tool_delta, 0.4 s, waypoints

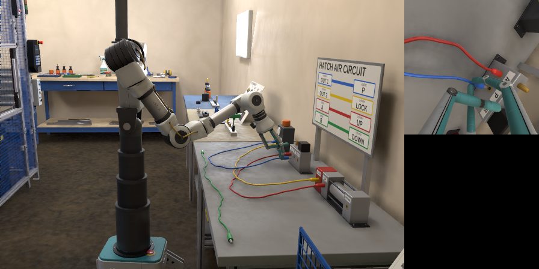R 359 495 1662, 48 88 3, 88 -48 6, 34, tips 0 53 154, 8 2 200, -8 2 200. Base. Camera 545, 0 23 97, 100 -1 0

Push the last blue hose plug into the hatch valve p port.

R499508502500500500514t500500499i473496490m526496490 B500500500
